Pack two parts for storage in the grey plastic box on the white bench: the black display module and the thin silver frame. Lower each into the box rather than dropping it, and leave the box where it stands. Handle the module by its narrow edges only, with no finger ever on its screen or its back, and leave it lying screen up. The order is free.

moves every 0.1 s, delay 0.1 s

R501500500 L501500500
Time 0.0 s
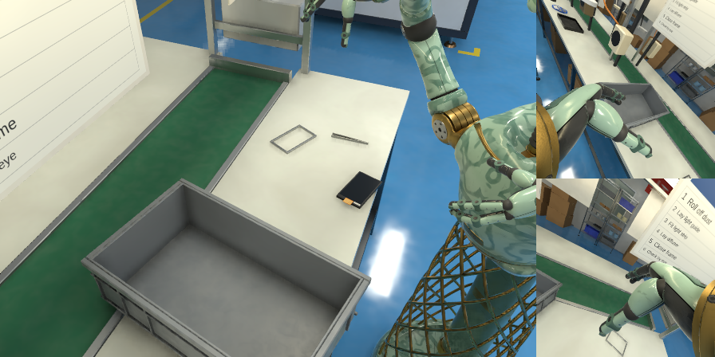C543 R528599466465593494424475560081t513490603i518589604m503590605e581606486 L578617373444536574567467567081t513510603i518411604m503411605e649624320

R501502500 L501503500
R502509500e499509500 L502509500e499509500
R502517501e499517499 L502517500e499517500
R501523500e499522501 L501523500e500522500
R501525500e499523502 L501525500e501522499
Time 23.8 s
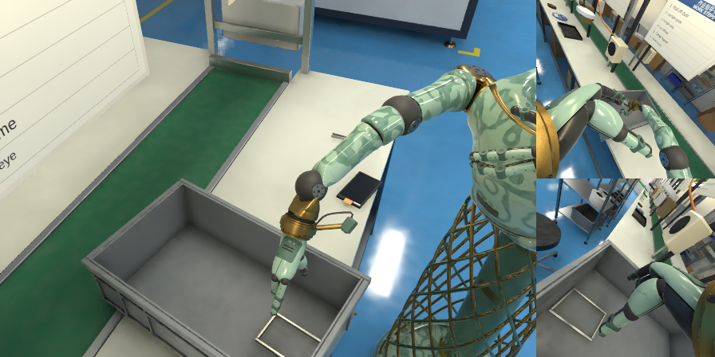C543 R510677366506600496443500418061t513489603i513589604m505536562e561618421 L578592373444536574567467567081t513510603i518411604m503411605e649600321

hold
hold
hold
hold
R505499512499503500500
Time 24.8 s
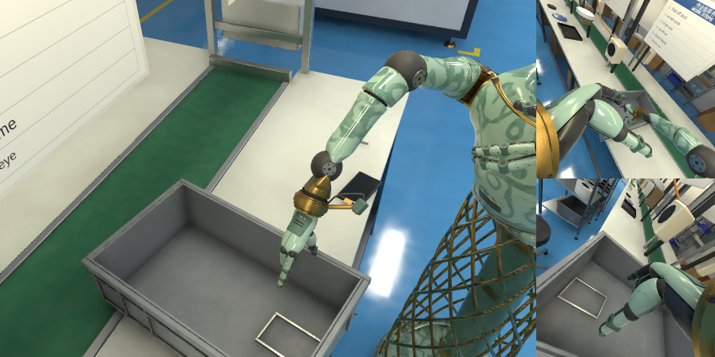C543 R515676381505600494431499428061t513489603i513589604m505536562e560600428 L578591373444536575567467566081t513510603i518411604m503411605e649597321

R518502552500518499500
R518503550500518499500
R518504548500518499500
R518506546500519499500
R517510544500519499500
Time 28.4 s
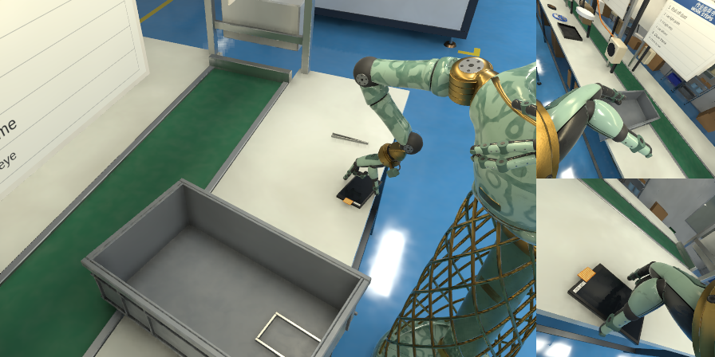C543 R565721482493599490421500561061t513489603i513589604m505536562e560637490 L578591373444536574567467567081t513510603i518411604m503411605e649597320

R501505500
R501506500
R501506500
R501505500
R501505500
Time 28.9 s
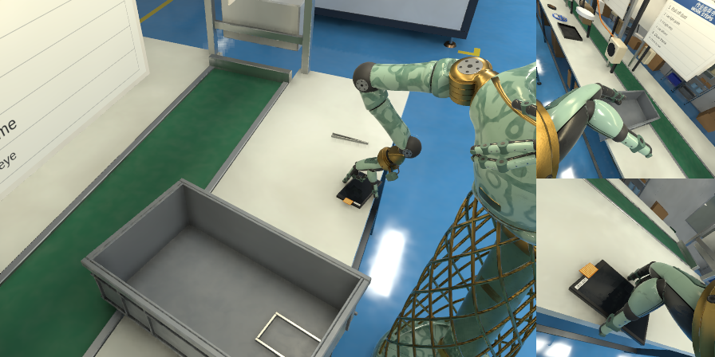C543 R565724482493599490421500561061t513489603i513589604m505536562e560640488 L578591373444536574567467567081t513510603i518411604m503411605e649597320

R501500500
hold
hold
hold
hold
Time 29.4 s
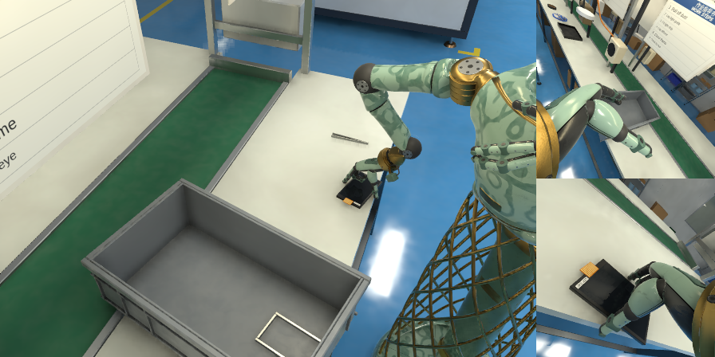C543 R565724482492599490421500561062t513489603i513589604m505536562e560640488 L578591373444536574567467567081t513510603i518411604m503411605e649597320

Rt500501500i501499500
Rt500504501i500496501
Rt500512502i500488502
R501502500t500507502i500489502
Rt500503501
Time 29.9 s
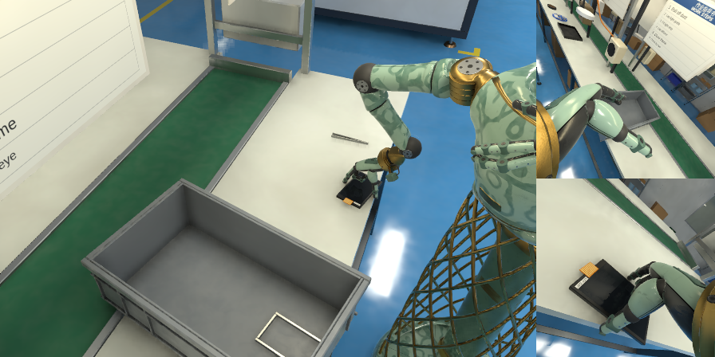C543 R565724482492599490421500561058t513491603i513587604m505536562e560640488 L578591373444536574567467567081t513510603i518411604m503411605e649597320

Ri500491501
hold
Ri500491501
Ri500491501
Rt500509502i500490502
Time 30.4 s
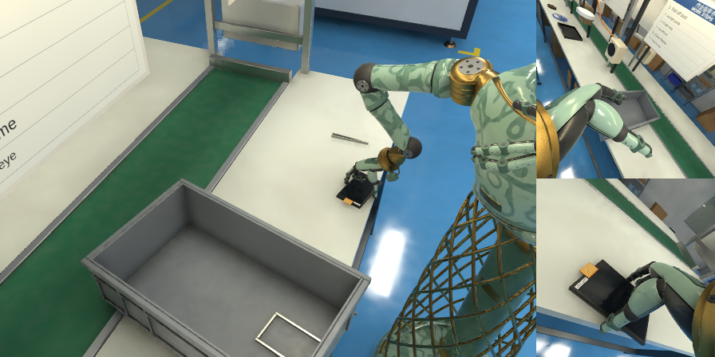C543 R565724482492599491421499561055t513492604i513583604m505536562e560640488 L578591373444536574567467567081t513510603i518411604m503411605e649597320

Rt501517503i501483502m500500498
R501502500t500524503i501475501m500500497
R501499500
R500495500m500500497
R500487501m500500497
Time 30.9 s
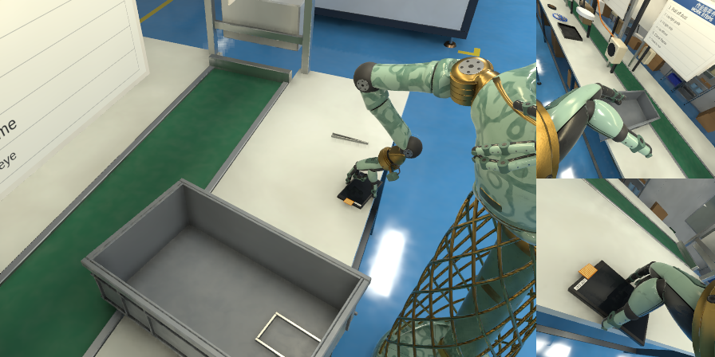C543 R565723482492599490421500561049t512496605i512579605m505536560e560639488 L578591373444536574567467567081t513510603i518411604m503411605e649597320

R501480501t501521502
R502480500
R502484499m500500497
R501491499
hold
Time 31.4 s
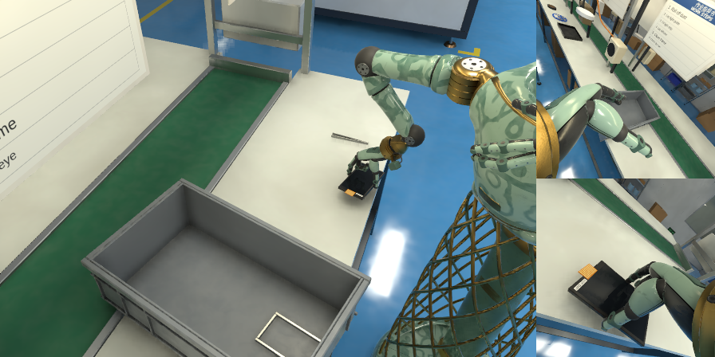C543 R565714482493599490421500561049t512496605i512579605m505536556e560631492 L578591373444536574567467567081t513510603i518411604m503411605e649597320

Rm500501498
hold
hold
hold
R502500500
hold
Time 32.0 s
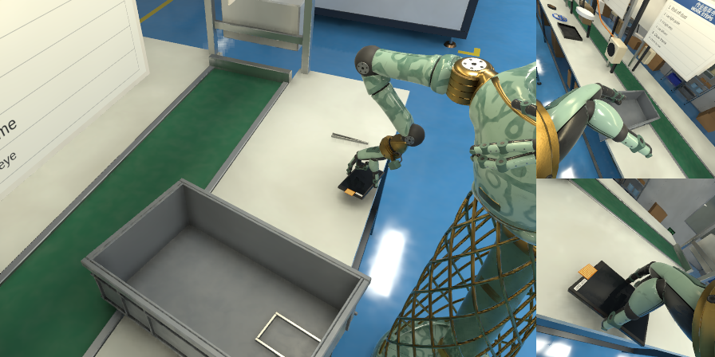C543 R565714482493599490421500561050t512496605i512579605m505537553e560631492 L578591373444536574567467567081t513510603i518411604m503411605e649597320

hold
R495497495
R487493489
R479490482500499500500
R473487476
R469483471500498500500
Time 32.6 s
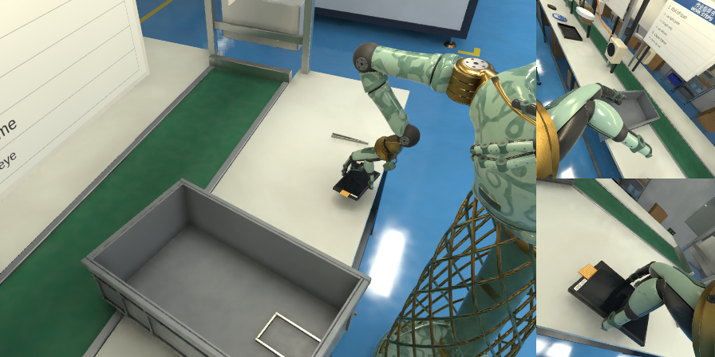C543 R559712477493599490420501560050t512496605i512579605m505537553e558627490 L578591373444536574567467567081t513510603i518411604m503411605e649597320

R467480468e490475483
R468477468500498501500e492474482
R469475468500497501500e494474480
R471474467500497501500e495473478
R473472467500498501500e497473477
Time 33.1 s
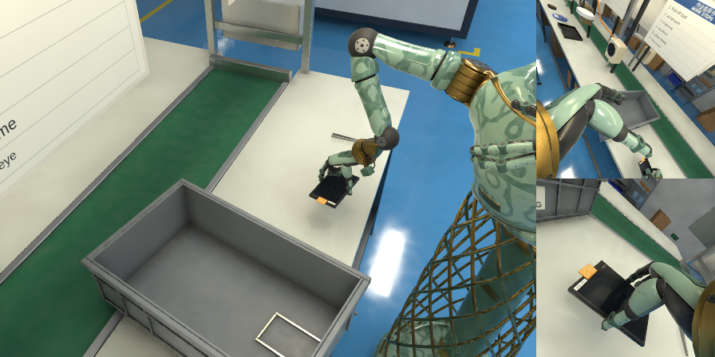C543 R541701460494599490418500557050t512496605i512579605m505537553e553613480 L578591373444536574567467567081t513510603i518411604m503411605e649597320

R474471467500498501500e500475479
R474471467500497500500e502477480
R474472466e502480479
R474474465499498501500
R474477464499497501500
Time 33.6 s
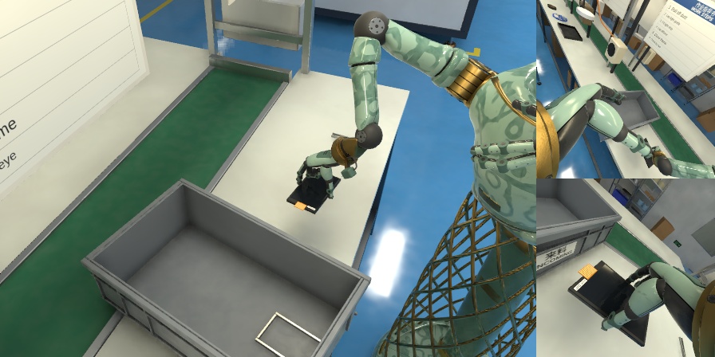C543 R527687443494599490416500554050t512496605i512579605m505537553e553600468 L578591373444536574567467567081t513510603i518411604m503411605e649597320

R473479462500497500500
R473483460500498500500
R474486459499498501500
R474489459499498501500
R475493459500498501500
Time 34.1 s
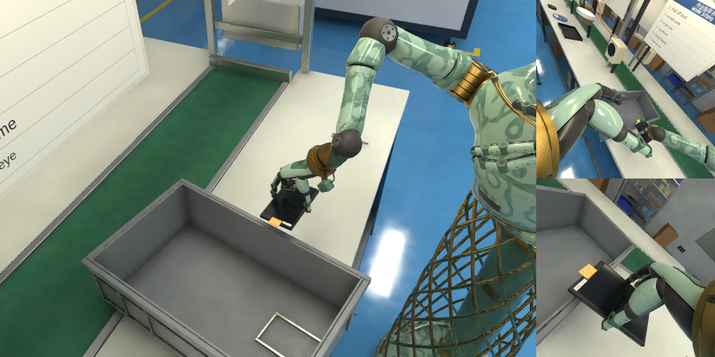C543 R511675419495599490413500550050t512496605i512579605m505537553e553598452 L578591373444536574567467567081t513510603i518411604m503411605e649597320

R477496462500498501500
R479498466500498501500
R483500472
R487501478
R491501486
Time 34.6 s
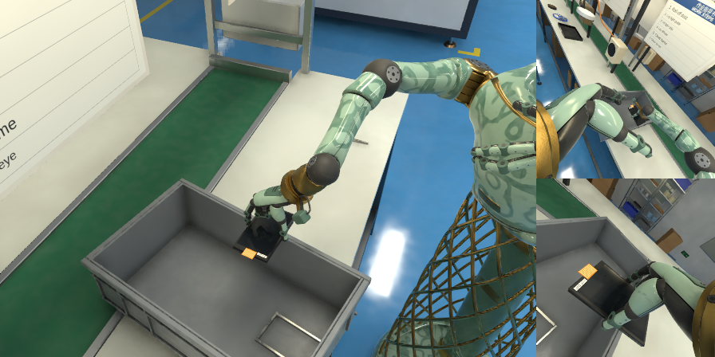C543 R498672397495599490412500547050t512496605i512579605m505537553e553610434 L578591372444536574567467567081t513510603i518411604m503411605e649597320

R495501493
hold
R501500503499500501500
hold
hold
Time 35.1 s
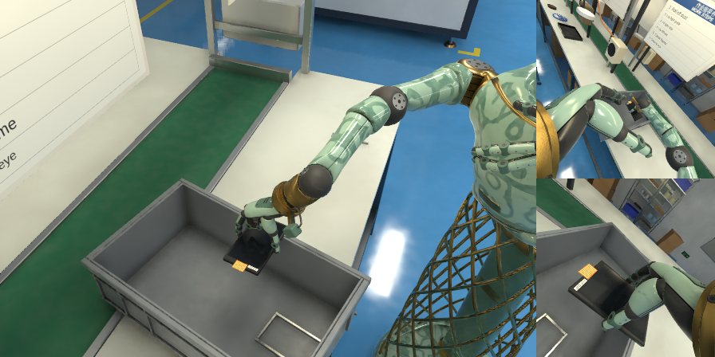C543 R495673392495599489412500547050t512496605i512579605m505537553e556617427 L578591373444536574567467567081t513510603i518411604m503411605e649597321

hold
hold
R503501503 L501501501
R503505503e501510498 L501505502e498506500
R503510503e501516498 L501511502e498512500
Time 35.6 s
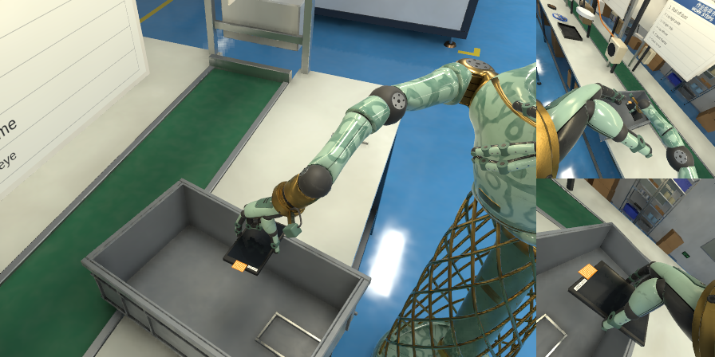C543 R495673392494599489412500547050t512496605i512579605m505537553e556617427 L578591372444536574567467567081t513510603i518411604m503411605e649597320

R502515503e501521498 L501516502e498517500
R502520503e501524497 L501520502e499520499
R503525503e501527497 L501525502e500523498
R503524503e501526497 L501524502e499523499
R503520503e501525498 L501521502e498521500
